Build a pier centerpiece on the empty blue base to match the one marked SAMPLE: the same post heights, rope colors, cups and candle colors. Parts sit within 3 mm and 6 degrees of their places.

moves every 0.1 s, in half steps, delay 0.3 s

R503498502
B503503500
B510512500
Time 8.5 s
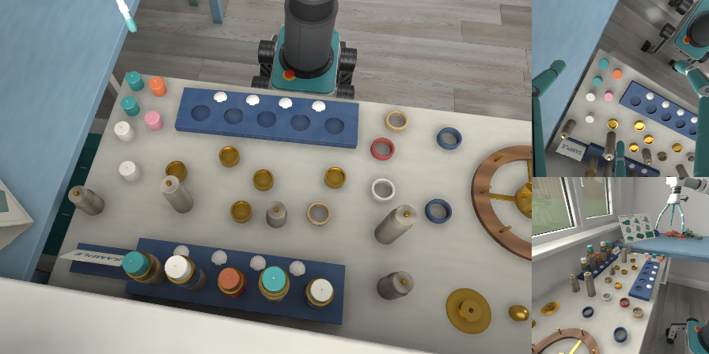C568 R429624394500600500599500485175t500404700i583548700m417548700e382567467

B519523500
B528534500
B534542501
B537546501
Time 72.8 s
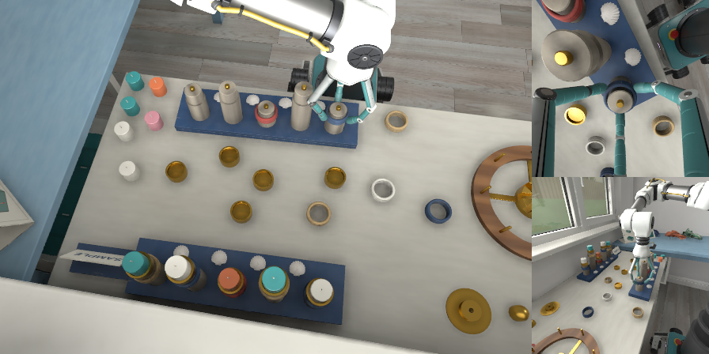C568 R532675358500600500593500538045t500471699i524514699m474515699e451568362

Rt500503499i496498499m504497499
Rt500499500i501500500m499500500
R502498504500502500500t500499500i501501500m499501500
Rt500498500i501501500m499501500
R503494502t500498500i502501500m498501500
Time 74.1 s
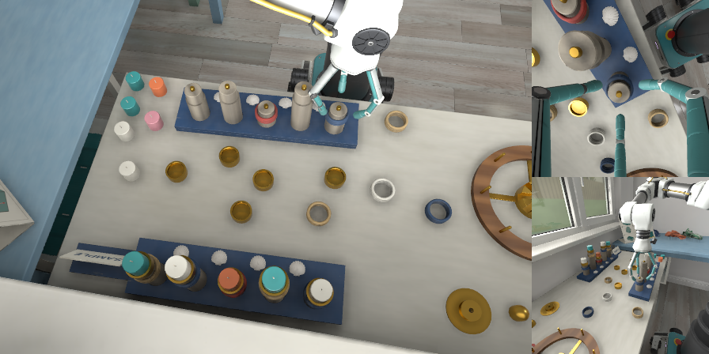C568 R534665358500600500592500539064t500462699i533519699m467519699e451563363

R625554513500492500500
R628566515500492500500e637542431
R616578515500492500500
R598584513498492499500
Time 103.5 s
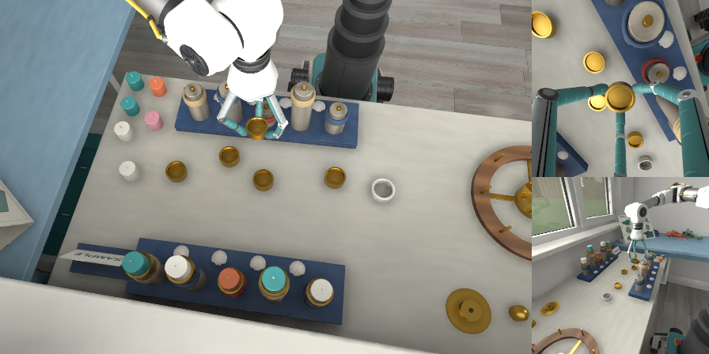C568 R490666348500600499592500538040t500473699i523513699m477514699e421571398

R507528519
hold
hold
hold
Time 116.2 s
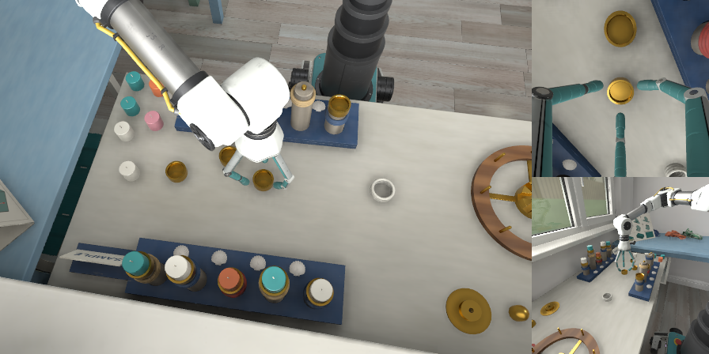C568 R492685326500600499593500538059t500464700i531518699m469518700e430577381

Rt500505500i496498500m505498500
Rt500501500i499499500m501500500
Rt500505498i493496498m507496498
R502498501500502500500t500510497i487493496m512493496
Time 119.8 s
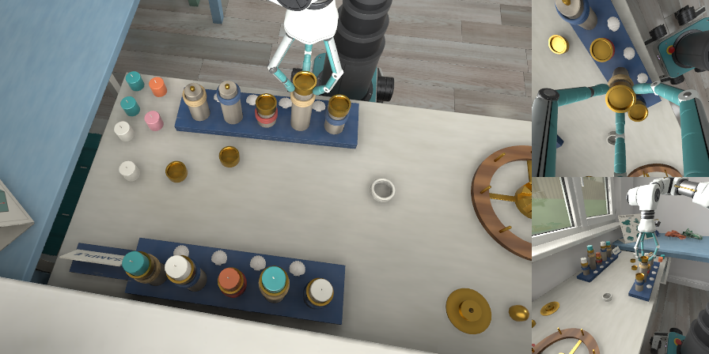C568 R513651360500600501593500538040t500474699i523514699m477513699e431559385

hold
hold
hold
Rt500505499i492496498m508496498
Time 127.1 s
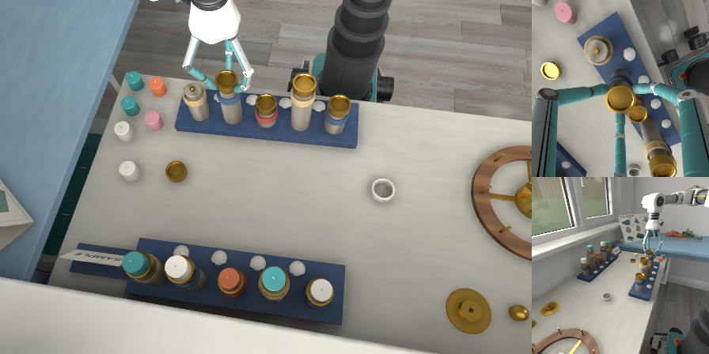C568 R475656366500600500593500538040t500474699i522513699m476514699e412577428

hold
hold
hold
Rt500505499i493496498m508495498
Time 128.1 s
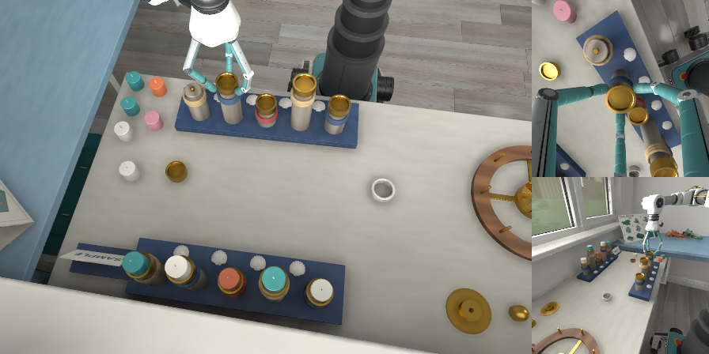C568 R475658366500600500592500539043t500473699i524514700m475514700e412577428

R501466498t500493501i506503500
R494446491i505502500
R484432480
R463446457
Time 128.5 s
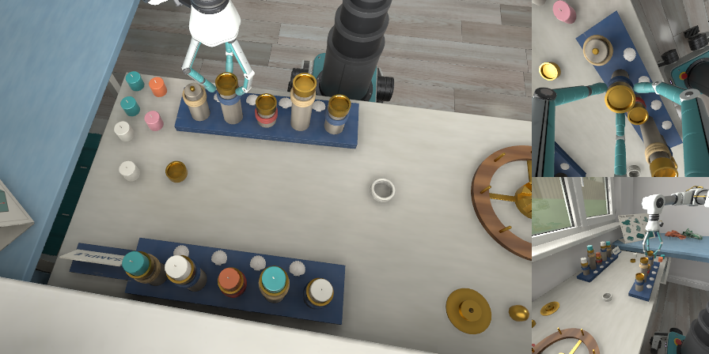C568 R475657366500600500592500538050t500469699i526516699m472516700e412577428

R443472437
R426510419
R416540408
R414562407
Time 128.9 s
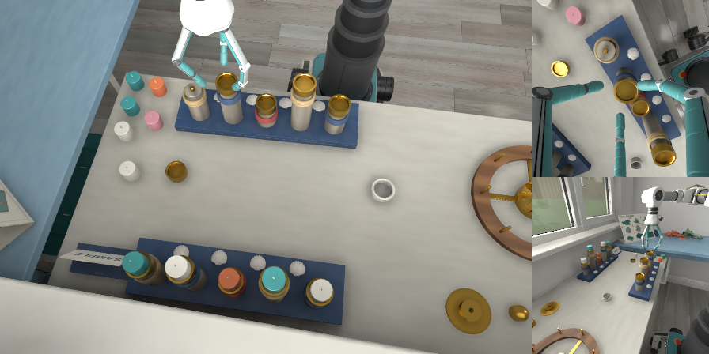C568 R472648363500600500592500538059t500464699i531518699m469518700e412575428

R416578408
R424590415e506496457
R430602424e510496452
R442612439
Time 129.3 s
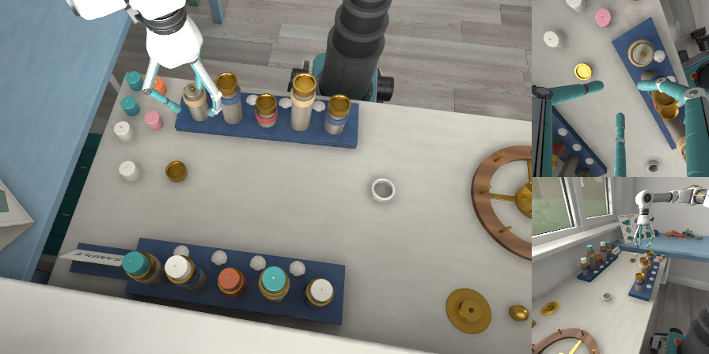C568 R459653349500600501592499538059t500464699i531518699m469518700e413576424

R457616456
R474598474
R489572488
R498538496
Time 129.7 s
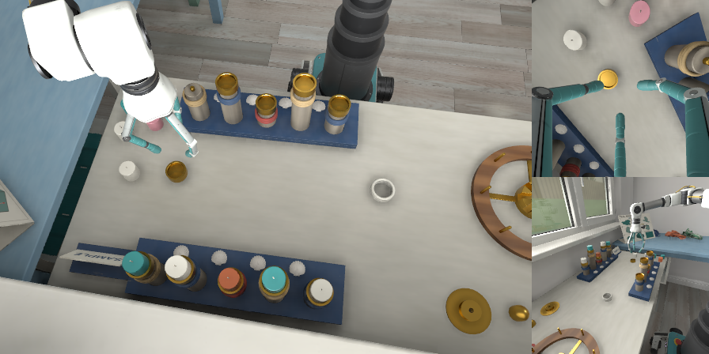C568 R447669336500600501592499538059t500464699i531518699m469518700e414576415

hold
R502504501
hold
hold
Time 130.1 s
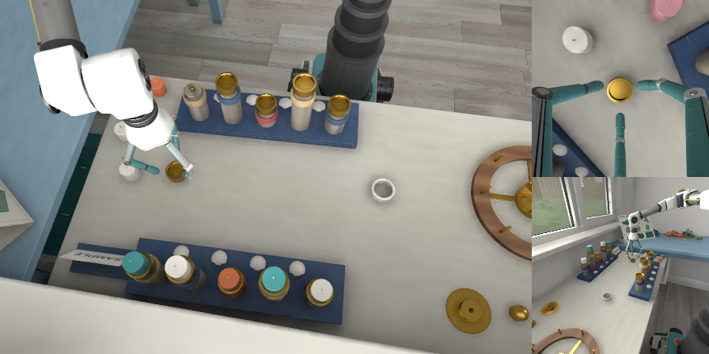C568 R444683332500600501592500538059t500464699i531518699m469518700e415579411

hold
R503516502
R502534504t500502500i498499500m503499500
R502540504t500505500i496498500m504498500
R502534501t500507500i494497500m506496500
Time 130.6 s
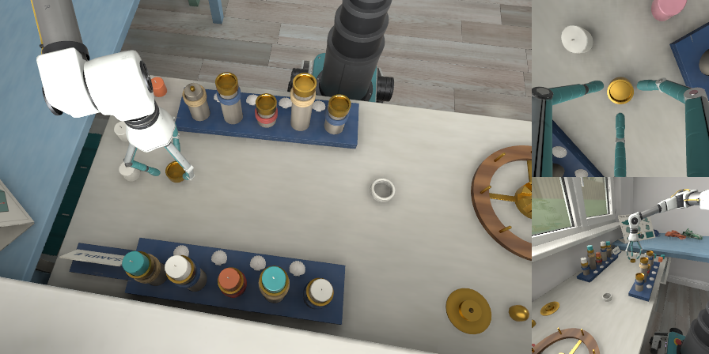C568 R444683332500600500592500538059t500464699i531518699m469518700e415579411

Ri496498500
R502508501498498499500t500505500i496498500m504497500
Rt500504500i496498500m504498500
R502498504500500500500t500499500m501500500
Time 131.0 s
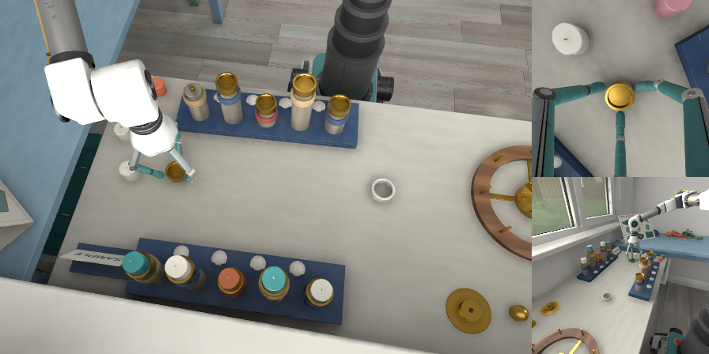C568 R444689332500600500592500538050t500469699i527516699m473516700e416581409

R503496502t500504499i496497499m507496498
R503494502t500509497i491494497m513493496
R502484501t500514497i486492496m517490495
R502468501t500512497m515490495
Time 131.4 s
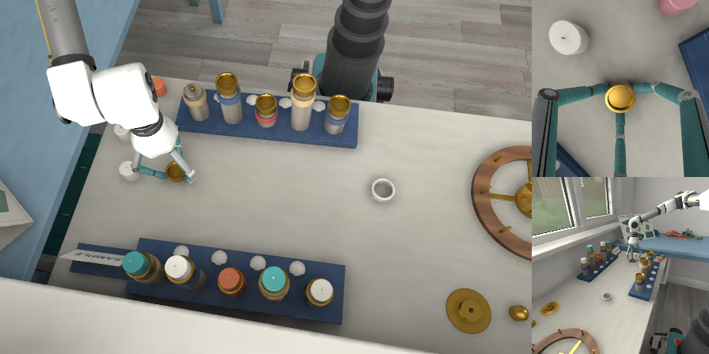C568 R444690332500600500592500539043t500472700i524514699m475514700e416581409

R504436505500502500500e494482520
R507406512500504500500i486492495e492474531
R512382526e489472547
R516376546500504500500e486476562
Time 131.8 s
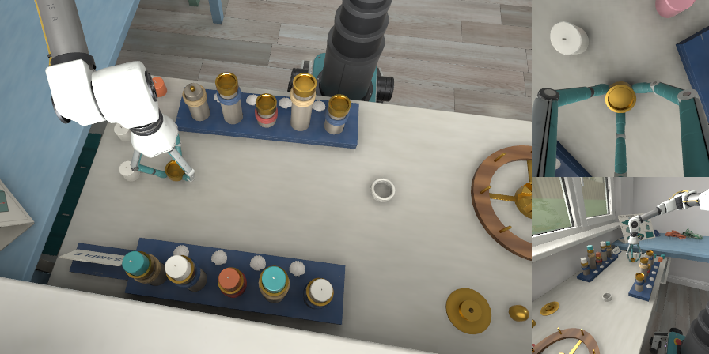C568 R444689332500600500592500538040t500474699i523513699m477514699e416581410

R524388570500504500500
R532402592500506500500
R537420609502506501500
R540432619
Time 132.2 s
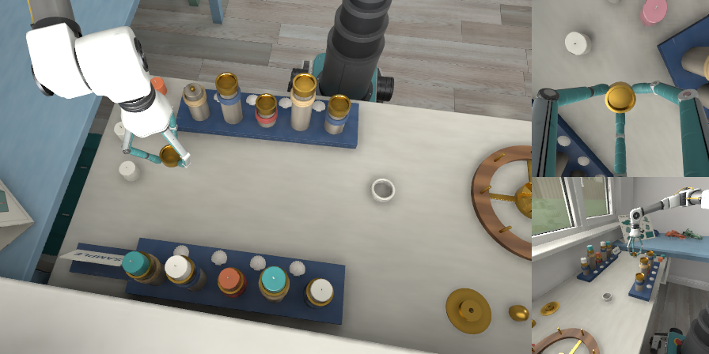C568 R445673335500600500593500536040t500474699i523513698m477513699e414577416

R543448622502504501500
R540464616503504499500
R532490592503504499500i486493496m515490495
R522514562
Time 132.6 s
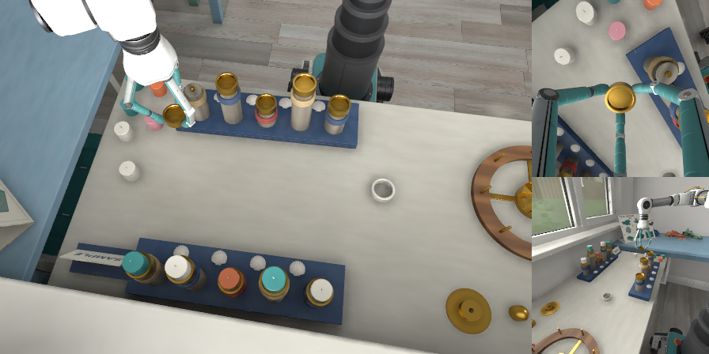C568 R450658351500600499594501534040t500474699i523513698m477513699e411578432

R513526532
R507526514
R504516505
hold
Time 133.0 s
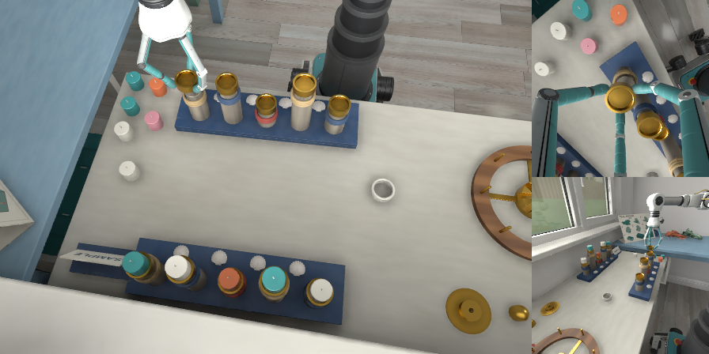C568 R455655367500600499595500532040t500474699i522513698m477513699e411584444

hold
hold
hold
R502498501
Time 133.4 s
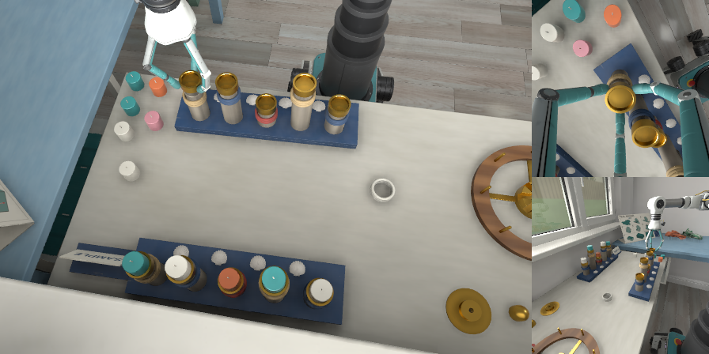C568 R456659369500600500595500532040t500474699i522513698m476513699e411584445

R502502501
R502506501
R502508501
R502508501
R502508501
R502508501
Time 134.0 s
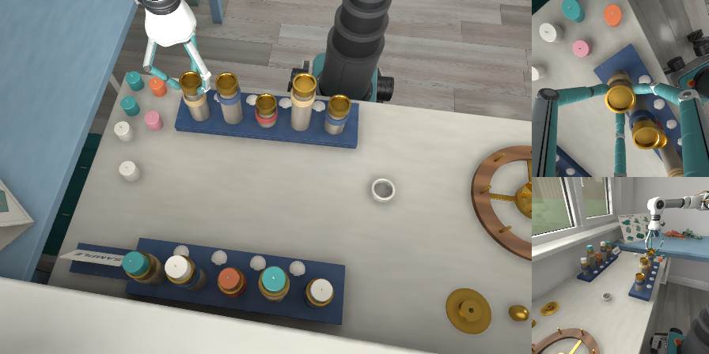C568 R455660369500600500595500532040t500474699i522513698m476513699e411584445

R502508501
R503506502
R503504502
hold
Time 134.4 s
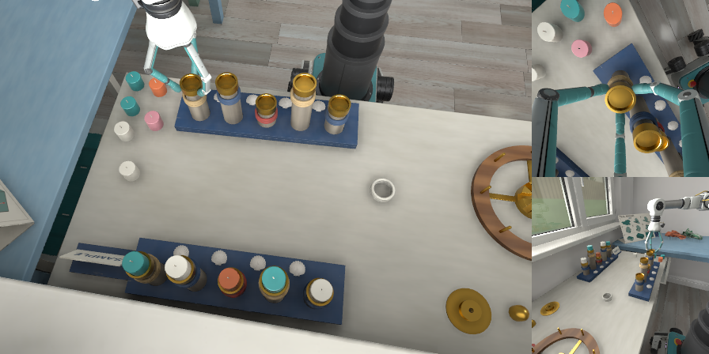C568 R455662369500600500595500532040t500474699i522513698m476513699e411584445

hold
hold
Rt500505499i493496499m507495498
Rt500501500i500500501m500500501
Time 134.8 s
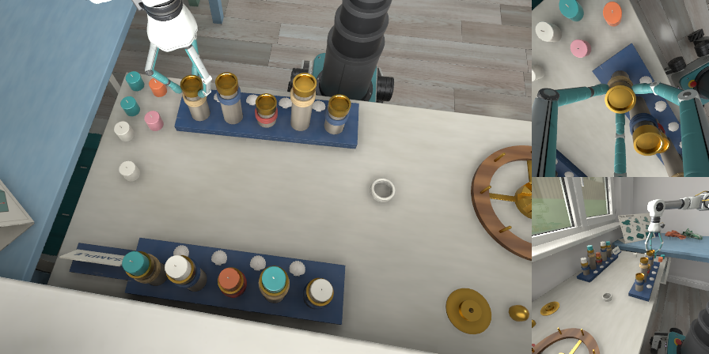C568 R455663369500600500595500532040t500474699i522513698m477513699e411584445

Rt500499500i501500500m499500500
Rt500499500i501501500m499501500
R502498501t500498499i501501499m499501499
R502494501t500497500i502501500m498501500
R502482501t500493500i506503500m494503500
R501466503
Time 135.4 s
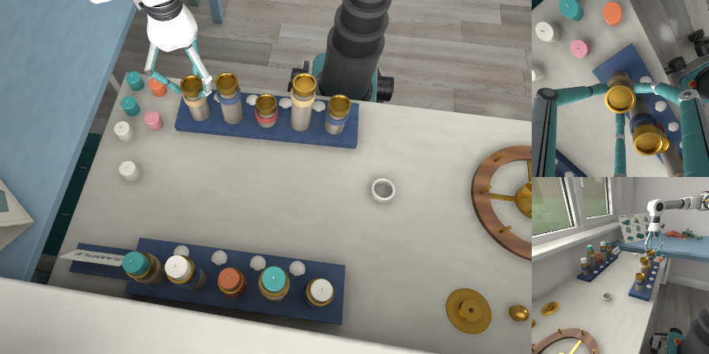C568 R455663369500600500595500532044t500472699i524515699m475515699e411584445

R495440508500498500500t500496500i505502500
R485422516500496500500
R462432533500494500500
R441458548500494500500t500502501i498499501m502499500e515542581
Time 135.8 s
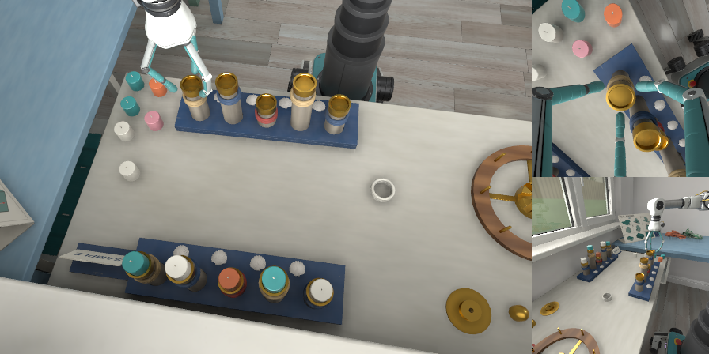C568 R455660369500600500595500532057t500465699i529517699m469517699e411584445

R420500563500492500500t500502500i497498500m504498499e523560605
R407534571499492502500t500507499i491495498m509495498e534568614
R407568571501492503500t500501500i499500500m501500500e538562615
R413590565501492503500t500505500i495497500m505497500e541552600
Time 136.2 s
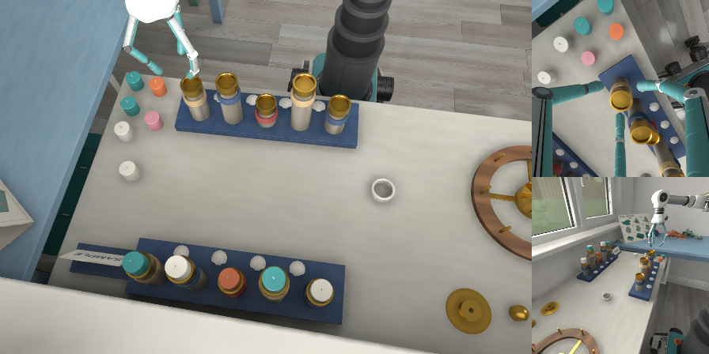C568 R448650374500600500594500535056t500466699i530517699m470517699e412587453

R432608551502490501500t500498501i503502502m497502502e534538576
R452614538i502501501e527526555
R473598523499494502500
R487572513499496502500m499501500
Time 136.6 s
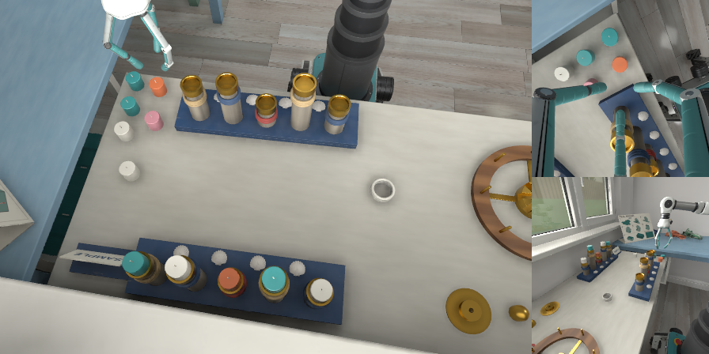C568 R433662384500600500592500539044t500471699i525514699m476514699e418597470

R497540505
hold
hold
hold
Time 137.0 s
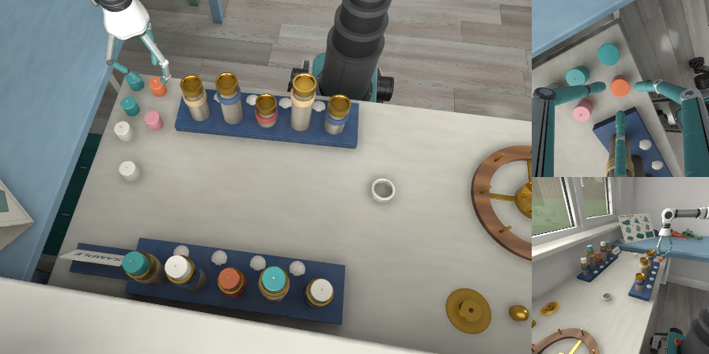C568 R428677388500600500591500542051t500468700i527516700m472516700e421600477

hold
R502526501
R502552501t500503500i497498500m503498500e499504494
R501562503t500505500i495497500m505497500
R502550501t500507500i494496500m507496500
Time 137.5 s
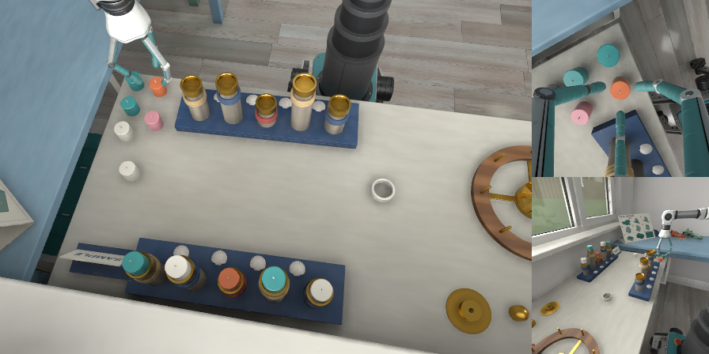C568 R428679388500600500591500543051t500468700i527516700m472516700e421600477

R502530501499498502500t500510500i495497500
Rt500505500i495497500m505497500
Rt500501500i499500500m501499500
R503498502500500500500t500507497i489494496m511493496
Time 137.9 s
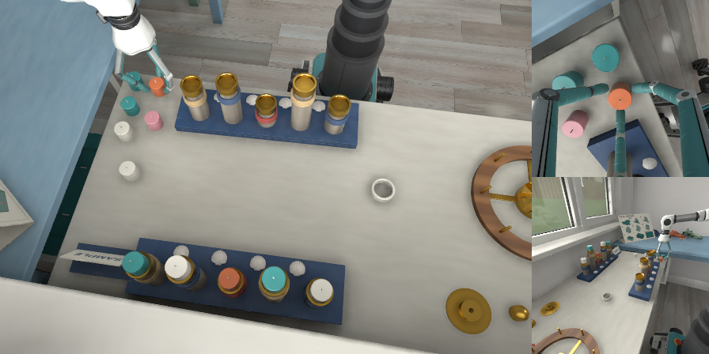C568 R428688388500600500591500543038t500475700i522512700m478513700e420600476

Rt500516494i479488492m521488492
R502494501t500522492i472484488m528484488
R502482501
R502464501500502500500t500519494i473483489
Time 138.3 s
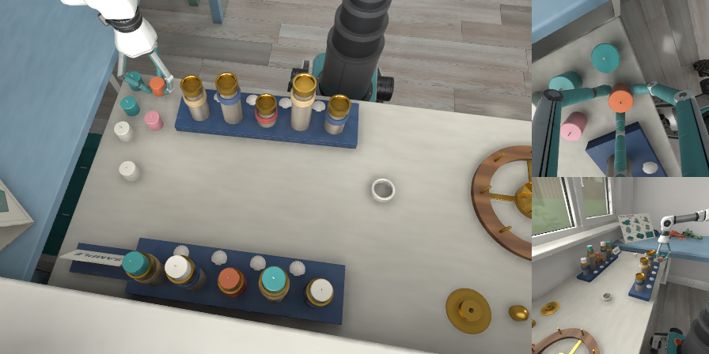C568 R428689388500600500590500543031t500479699i519511699m481511699e420599476

R507428500e505504508
R514394497500504500500e503504507
R526368493500504500500e498500496
R538360489500504500500e491494477
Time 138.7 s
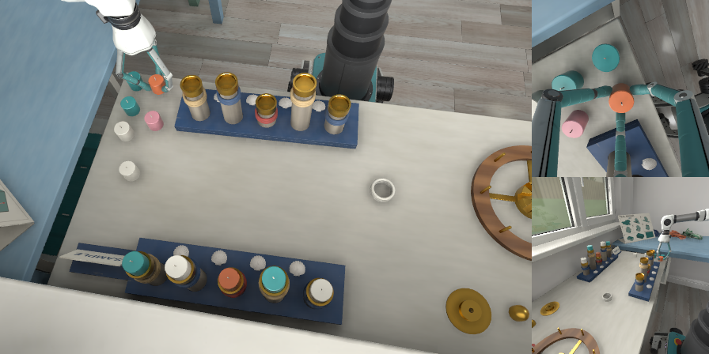C568 R428686388500600500590500543030t500480698i519511699m481511699e420599476

R558364480502504501500e479484458
R577374473502504501500
R598394465502506501500
R616414460
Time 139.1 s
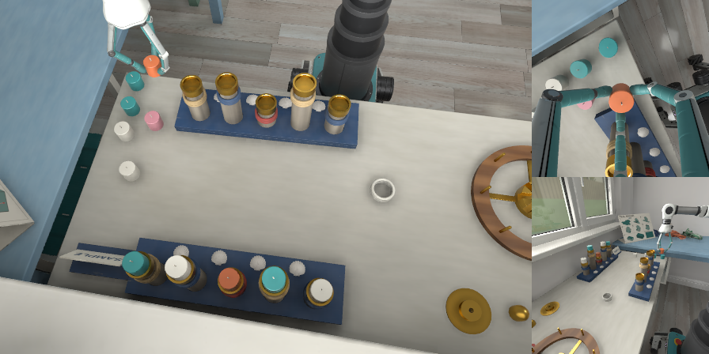C568 R432666386500600499591500541029t500480698i519511699m482511699e420600476

R629436454501506498500
R638454451
R642468449501506498500
R645478448
